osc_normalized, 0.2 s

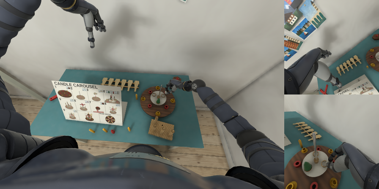R 563 -103 124, -14 39 -91, 89 45 5, 4, tips 16 32 125, 16 59 126, 7 44 69, -9 41 61, -21 40 56. L 514 255 515, 0 0 -100, -100 0 0, 96, tips 15 12 123, 21 -106 124, 4 -106 125, -13 -107 122, -28 -104 102. Base. Camera 118 11 753, 52 8 -85, 15 -99 0

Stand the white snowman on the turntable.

[-0.031, 0.077, -0.041, -0.003, -0.003, 0.076, 1.00, 0.000, 0.000, 0.000, 0.000, 0.000, 0.000, 0.000, 0.000, 0.000, 0.000, 0.000, 0.000, 0.000, 0.000, 0.000, 0.000, 0.000, 0.000, 0.000, 0.000, 0.000, -1.00, 0.000, 0.000, 0.000, 0.000, 0.000, 0.000, 0.000, 0.000, 0.000, 0.000, 0.000, 0.000, 0.000, 0.000, 0.000, 0.000, 0.000, 0.000]
